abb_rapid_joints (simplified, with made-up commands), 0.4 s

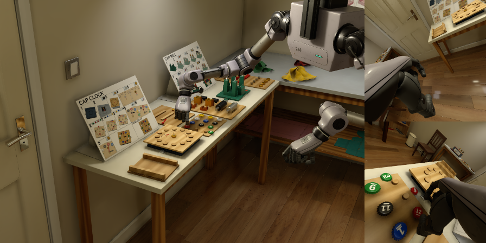R joints 3 39 85 71 -68 -61, 441 -441 39, 0 0 -100, 63 78 0, 22, tips 15 21 109, 23 72 110, 5 43 75, -11 40 66, -27 38 59. L joints -9 39 127 45 -73 -7, 420 330 173, 0 0 -100, -87 50 0, 28, tips 16 -17 109, 24 -76 110, 5 -43 74, -11 -40 65, -27 -38 59. Torso joints 619. Base. Camera 1546 1363 1037, -47 -78 -42, -86 51 0
T_ROB_R: MoveAbsJ [2.8,39.3,84.8,70.9,-68.2,-61.0], v10, fine, tool0;
T_ROB_R: g_MoveTo 21.7;
T_ROB_R: Set_thumb [15.0,20.9,108.5];
T_ROB_R: Set_index [23.2,72.1,110.1];
T_ROB_R: Set_middle [5.0,43.2,74.5];
T_ROB_R: Set_ring [-11.3,40.2,65.8];
T_ROB_R: Set_little [-27.1,38.0,59.1];
T_ROB_L: MoveAbsJ [-8.9,38.7,126.5,45.1,-72.7,-6.7], v10, fine, tool0;
T_ROB_L: g_MoveTo 27.8;
T_ROB_L: Set_thumb [15.8,-16.7,108.5];
T_ROB_L: Set_index [23.6,-76.0,109.9];
T_ROB_L: Set_middle [5.0,-43.1,73.9];
T_ROB_L: Set_ring [-11.3,-40.3,65.5];
T_ROB_L: Set_little [-27.0,-37.5,59.2];
Set_torso [618.6];
Set_base [0.0,0.0,0.0];

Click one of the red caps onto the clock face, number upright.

T_ROB_R: MoveAbsJ [4.4,38.9,81.2,72.4,-70.6,-66.6], v40, fine, tool0;
T_ROB_R: g_MoveTo 21.5;
T_ROB_R: Set_thumb [15.1,20.3,108.5];
T_ROB_R: Set_index [23.0,72.2,110.1];
T_ROB_R: Set_middle [5.0,43.2,73.7];
T_ROB_R: Set_ring [-11.6,40.5,65.1];
T_ROB_R: Set_little [-27.4,37.9,59.2];
T_ROB_L: MoveAbsJ [-8.9,38.7,126.5,45.1,-72.7,-6.8], v10, fine, tool0;
T_ROB_L: g_MoveTo 27.6;
T_ROB_L: Set_thumb [15.9,-17.5,108.4];
T_ROB_L: Set_index [24.1,-76.0,109.9];
T_ROB_L: Set_middle [5.0,-43.1,74.0];
T_ROB_L: Set_ring [-11.5,-40.3,65.6];
T_ROB_L: Set_little [-27.3,-37.7,59.1];
Set_base [-0.1,0.0,0.0];
